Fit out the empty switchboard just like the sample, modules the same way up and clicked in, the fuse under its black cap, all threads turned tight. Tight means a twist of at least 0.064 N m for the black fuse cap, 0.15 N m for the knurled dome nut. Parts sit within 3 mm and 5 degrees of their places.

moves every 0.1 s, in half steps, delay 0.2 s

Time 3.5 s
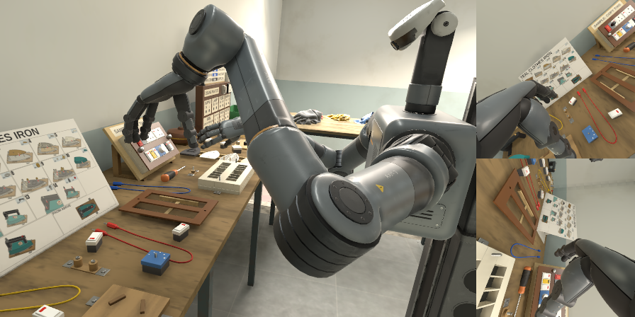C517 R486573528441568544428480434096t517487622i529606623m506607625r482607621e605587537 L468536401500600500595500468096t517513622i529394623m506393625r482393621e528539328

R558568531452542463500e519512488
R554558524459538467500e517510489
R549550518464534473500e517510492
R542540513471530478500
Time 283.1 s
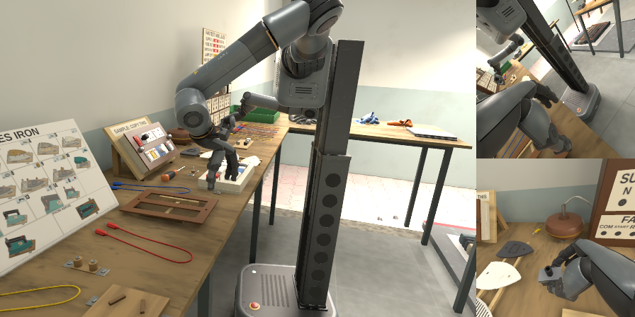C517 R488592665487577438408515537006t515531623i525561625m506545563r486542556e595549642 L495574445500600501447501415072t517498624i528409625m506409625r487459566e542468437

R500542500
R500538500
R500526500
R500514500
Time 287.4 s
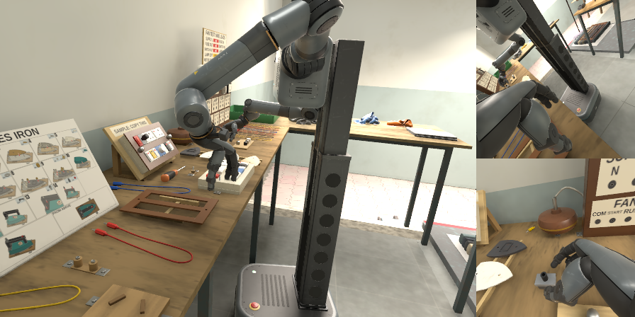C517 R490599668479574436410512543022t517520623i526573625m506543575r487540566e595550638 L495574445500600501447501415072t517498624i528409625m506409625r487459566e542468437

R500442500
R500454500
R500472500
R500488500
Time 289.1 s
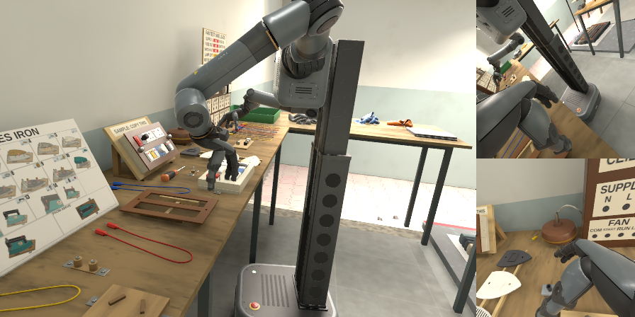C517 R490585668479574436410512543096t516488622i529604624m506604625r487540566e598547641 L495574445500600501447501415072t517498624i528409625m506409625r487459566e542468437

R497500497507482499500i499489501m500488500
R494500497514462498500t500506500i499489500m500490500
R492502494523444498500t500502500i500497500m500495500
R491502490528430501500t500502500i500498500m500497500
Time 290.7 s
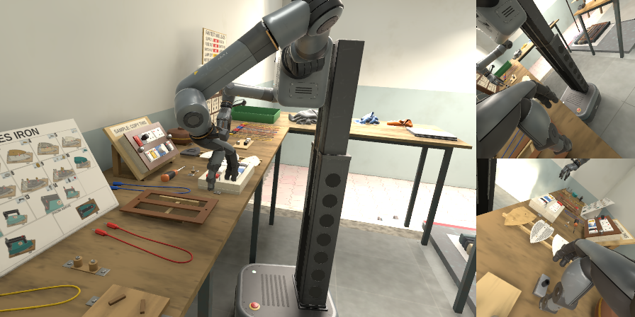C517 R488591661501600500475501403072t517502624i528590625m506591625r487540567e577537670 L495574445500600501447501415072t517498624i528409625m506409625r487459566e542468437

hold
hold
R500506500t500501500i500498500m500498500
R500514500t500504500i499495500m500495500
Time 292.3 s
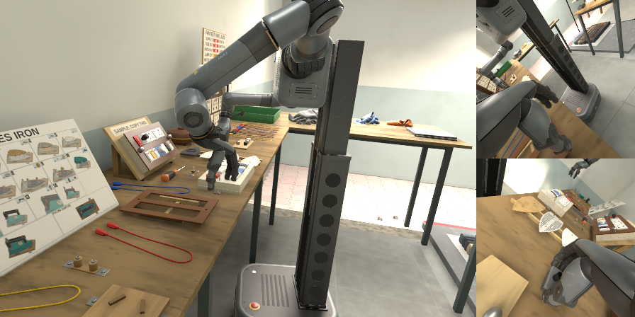C517 R487604661499600501478501402044t517514624i526574625m506575625r487540567e574541668 L495574445500600501447501415072t517498624i528409625m506409625r487459566e542468437

Rt500507499i500498499m500497499r500500499
Rt501514498i500495499m500495498r500500497
Rt501520497i499492498m500492497
R500498500r500500497
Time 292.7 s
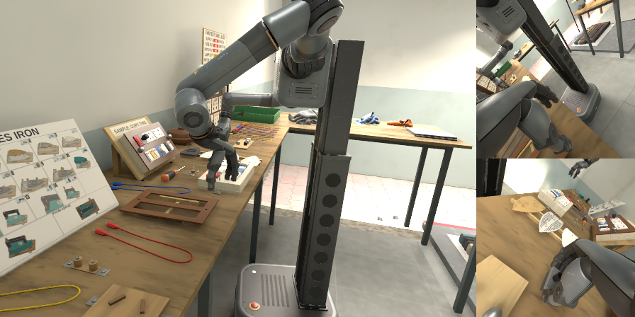C517 R487604661499600501478501402042t517514623i526572624m506573625r487540566e574541668 L495574445500600501447501415072t517498624i528409625m506409625r487459566e542468437

R500490500t501519497i499490498m500490497r500500497
R500480500r500500497
R500458500r500500497
R500436497r500500497
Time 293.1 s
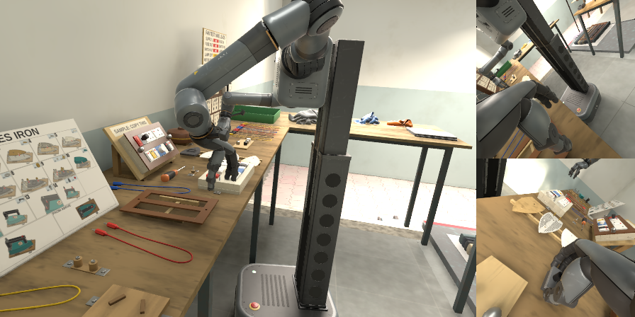C517 R487603661499600501478501402040t517516623i526572624m506573624r487540563e574540668 L495574445500600501447501415072t517498624i528409625m506409625r487459566e542468437

R491420481497496500500
R476416462497490500500r500501497e478494512
R458434430500480500500e449504512
R443456400500470500500
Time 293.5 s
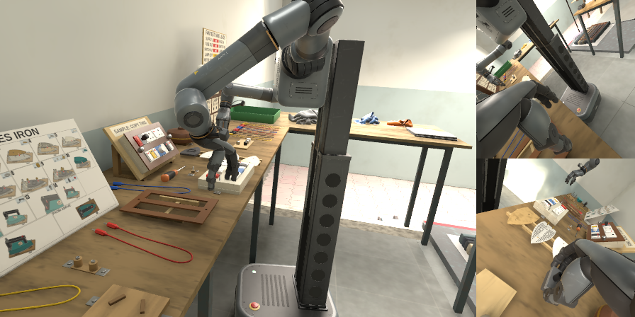C517 R486588658498600500480500402039t516516623i526572624m506572624r487541559e575537670 L495574445500600501447501415072t517498624i528409625m506409625r487459566e542468437

R438476383500464500500t502519497r500501499
R442490374500464500500
R449498373499462499500
R456498375499462501500
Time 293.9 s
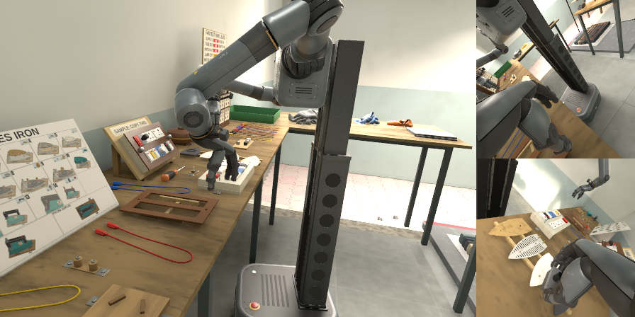C517 R474579635499600500504500400039t517516623i526572624m506572624r487542557e560539672 L495574445500600501447501415072t517498624i528409625m506409625r487459566e542468437

R464498378499462501500
R472500381499462501500
R479500383499462501500
R486498385499462501500e422512436
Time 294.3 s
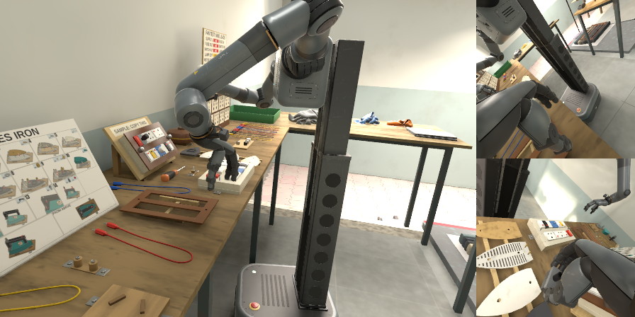C517 R465579608499600500533500406039t517516623i526572624m506572624r487542557e536543666 L495574445500600501447501415072t517498624i528409625m506409625r487459566e542468437

R495498388499462501500
R503498388499462501500
R510498393499462501500
R519498396499462501500e437482444
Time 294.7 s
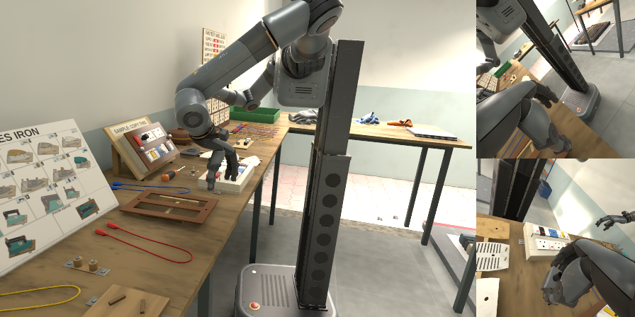C517 R463579582499600500559500419039t517516623i526572624m506572624r487542557e518545652 L495574445500600501447501415072t517498624i528409625m506409625r487459566e542468437

R527500399500464500500e443478444
R534500401500464500500
R542500401497462500500
R548500404497462500500e465484432
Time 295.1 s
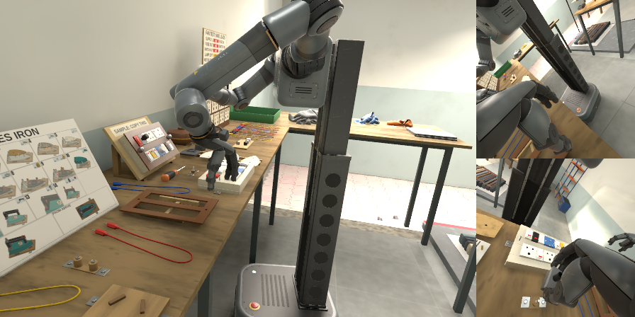C517 R467579559499600500580500440039t517516623i526572624m506572624r487542557e505542638 L495574445500600501447501415072t517498624i528409625m506409625r487459566e542468437

R553510413499466501500e466478439
R553522424500468500500e473476444
R542536445500476500500e475474458
R528542466497486500500e478476476
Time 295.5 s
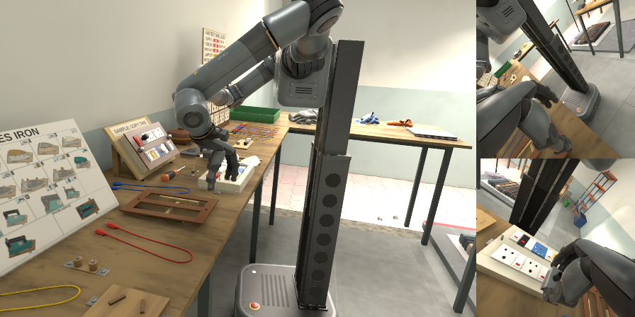C517 R479581538499600499593500464039t517516623i526572624m506572624r487542557e497539622 L495574445500600501447501415072t517498624i528409625m506409625r487459566e542468437

R513534485497494500500e491488490
R503522497
hold
hold
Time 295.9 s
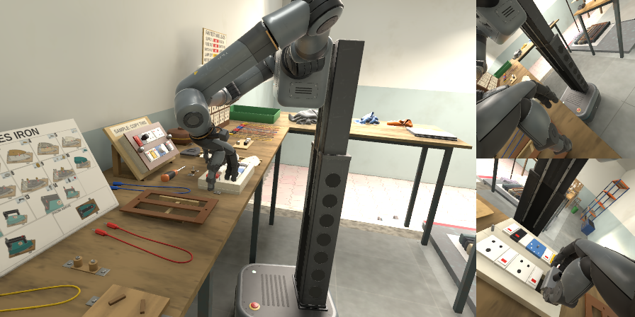C517 R484589531500600499597500474039t517516623i526572624m506572624r487542557e493534615 L495574445500600501447501415072t517498624i528409625m506409625r487459566e542468437

hold
hold
R500504500
R501508501500502500500
R504512502
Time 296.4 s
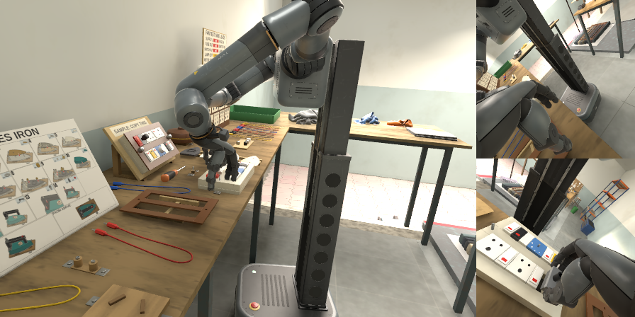C517 R484590531500600499597500474039t517516623i526572624m506572624r487542557e493534615 L495574445500600501447501415072t517498624i528409625m506409625r487459566e542468437

R504516502500504500500
R503514500
R501508499
R501504499
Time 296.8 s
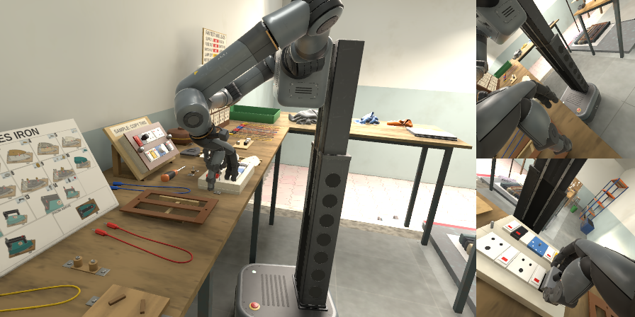C517 R484593532500600499596500472039t517516623i526572624m506572624r487542557e494536616 L495574445500600501447501415072t517498624i528409625m506409625r487459566e542468437

hold
hold
hold
hold
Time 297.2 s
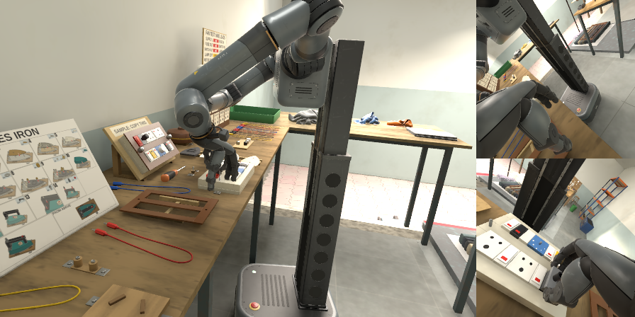C517 R485594531500600499596500472039t517516623i526572624m506572624r487542557e494536616 L495574445500600501447501415072t517498624i528409625m506409625r487459566e542468437

R501500501
R501502501t503519497r500501499
R501504501
R500508500
R500510500
R500508500
R500506500
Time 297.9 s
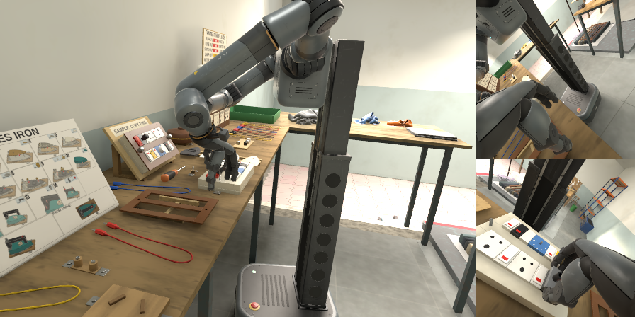C517 R485595532500600499596500472039t518516623i526572624m506572624r486543556e495536615 L495574445500600501447501415072t517498624i528409625m506409625r487459566e542468437

hold
hold
R501506501t501515498i499493499m500493498
R499510501t500505500i500498500m500498500
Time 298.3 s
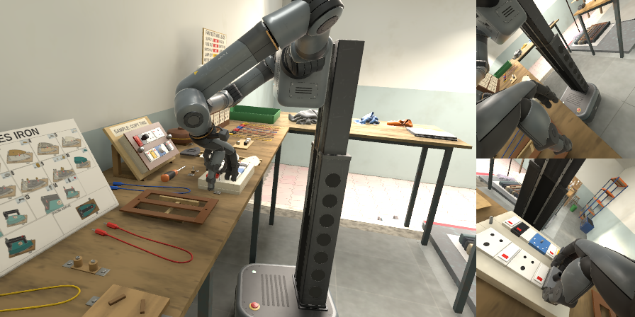C517 R485596531500600499596500472039t518516623i526572624m506572624r486543556e495537615 L495574445500600501447501415072t517498624i528409625m506409625r487459566e542468437

R499512501t500499500i500501500m500501500
R499512501t500499500i500501500m500501500
R499506501t500498500i500502500m500502500
R499496501t500498500i500502500m500502500
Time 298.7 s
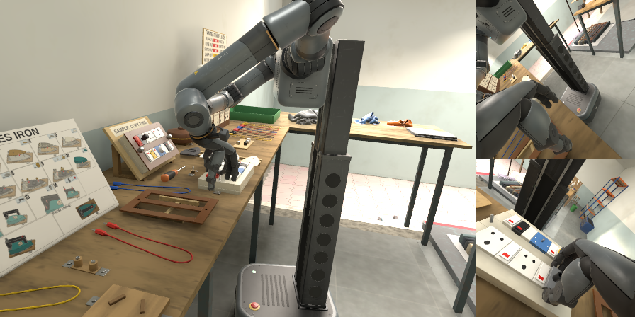C517 R485598532500600499596500472042t517514624i526573625m506573624r486543556e495537615 L495574445500600501447501415072t517498624i528409625m506409625r487459566e542468437

R499478501t500495500i501508500m500508500r500499502
R500462500t500491500i501513500m500513500r500498506
R504456499499500499500t500489500i501515500m500515500r500497506
R509460498497500494500t500493500r500498507
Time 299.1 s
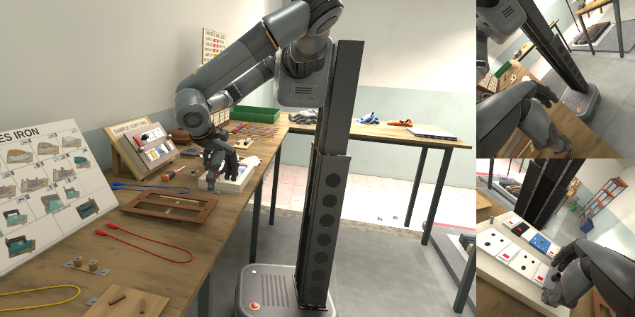C517 R484595532500600499596500471050t517511624i526578625m506578625r486543557e495537615 L495574445500600501447501415072t517498624i528409625m506409625r487459566e542468437

R520470492496500487500r500499505
R533482489497500481500r500500504
R535490487497500481500
R530496489496500484500
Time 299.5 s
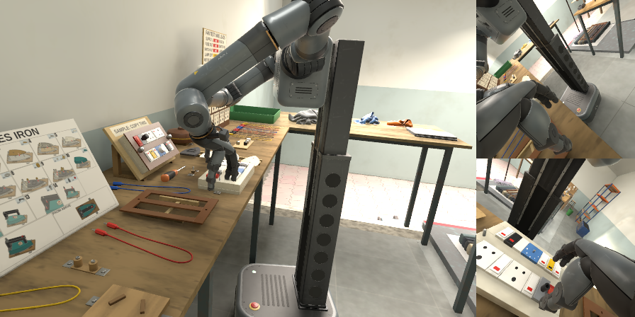C517 R488587530506600496596493472071t517502624i528590625m506591625r487540565e494536616 L495574445500600501447501415072t517498624i528409625m506409625r487459566e542468437

R519506494496500490500
R507518499
R503526500
R501532501
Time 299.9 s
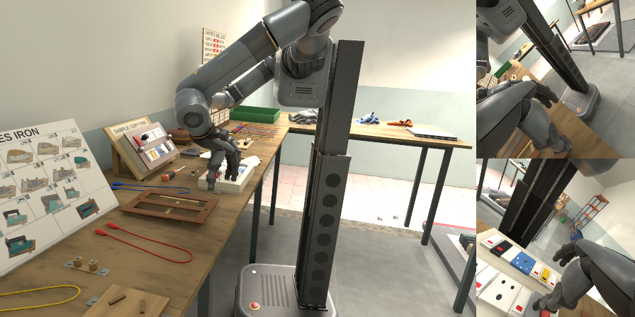C517 R494588528516599494594483472072t517502624i528591625m506591625r487540566e496538615 L495574445500600501447501415072t517498624i528409625m506409625r487459566e542468437

R501534501
R501530501t500503500
R500526503
hold
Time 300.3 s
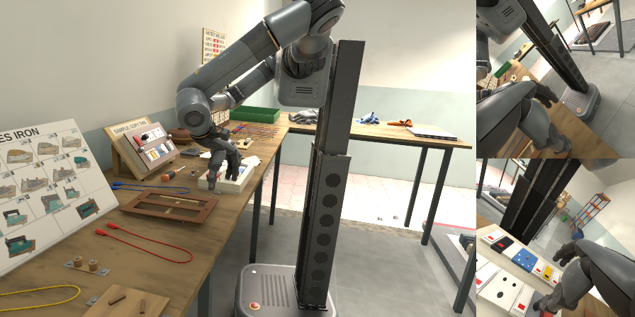C517 R494590528513599494595486472073t517501623i528591625m506591625r487540566e497539614 L495574445500600501447501415072t517498624i528409625m506409625r487459566e542468437

Rt500503501
hold
R500522503 L494500500t500499500i500501500m500503500
R498512504 L481502506500498500500t500493500i499507500m500508500
